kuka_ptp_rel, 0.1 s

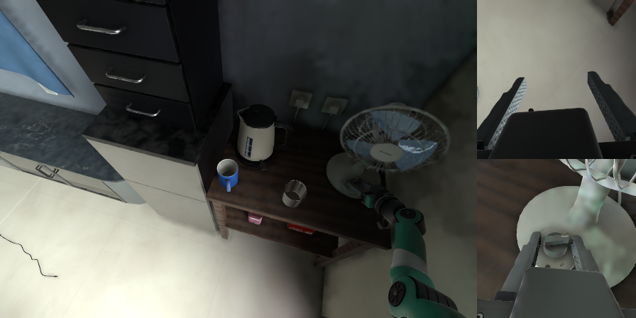R joints 65 20 57 50 -43 -68, 332 -605 804, 74 -34 -59, -42 -91 0, 40. L joints 0 -18 75 0 -29 0, 239 199 638, 48 0 -88, 0 -100 0, 80. Torso joints 308. Camera 259 -38 1532, 46 -29 -84, -54 -84 0

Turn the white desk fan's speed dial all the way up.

R: PTP_REL {A1 -1.49, A2 -1.56, A3 2.71, A4 -3.69, A5 2.54, A6 6.06}
R: GRIP(28.0)
L: PTP_REL {A1 -0.07, A2 0.02, A3 -0.01, A4 -0.06, A5 0.00, A6 0.12}
